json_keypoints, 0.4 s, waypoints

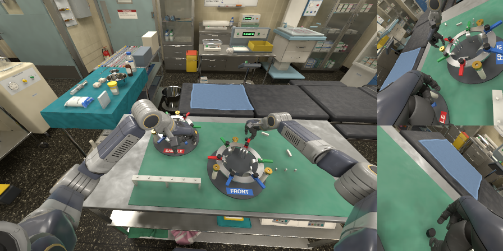R 681 -300 44, 0 0 -100, 98 20 0, 17, tips 15 24 124, 15 69 125, 6 43 74, -10 40 66, -21 39 60. L 477 40 178, 0 1 -100, -62 78 0, 47, tips 15 -4 125, 15 -89 126, 6 -44 74, -10 -40 66, -21 -39 60. Base. Camera 117 4 633, 73 4 -68, 6 -100 0
{"right": {"points": [681.2, -299.7, 163.7, 662.8, -303.6, 43.7, 699.1, -296.1, 43.6], "thumb": [15.2, 24.1, 124.1], "index": [14.9, 69.2, 125.2], "middle": [6.2, 43.1, 74.1], "ring": [-10.3, 40.2, 66.3], "little": [-21.2, 39.3, 59.7]}, "left": {"points": [477.2, 39.6, 298.1, 456.4, 66.6, 178.2, 498.3, 13.9, 178.0], "thumb": [15.4, -4.1, 124.5], "index": [15.2, -88.9, 125.5], "middle": [6.4, -43.9, 74.3], "ring": [-10.0, -39.9, 66.1], "little": [-21.5, -38.9, 59.5]}, "base": [0.0, 0.0, 0.000]}

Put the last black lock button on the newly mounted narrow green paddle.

{"right": {"points": [680.8, -300.0, 140.3, 665.5, -303.4, 20.3, 695.6, -297.2, 20.2], "thumb": [15.2, 27.8, 124.1], "index": [15.2, 63.5, 125.6], "middle": [6.2, 43.3, 74.4], "ring": [-10.3, 40.1, 66.2], "little": [-21.7, 39.5, 59.0]}, "left": {"points": [477.3, 39.4, 298.1, 456.5, 66.6, 178.2, 498.4, 13.7, 177.9], "thumb": [15.3, -3.3, 124.7], "index": [14.9, -89.0, 125.5], "middle": [6.4, -43.9, 74.4], "ring": [-10.0, -39.9, 65.8], "little": [-21.1, -39.0, 59.4]}, "base": [0.1, 0.0, 0.000]}
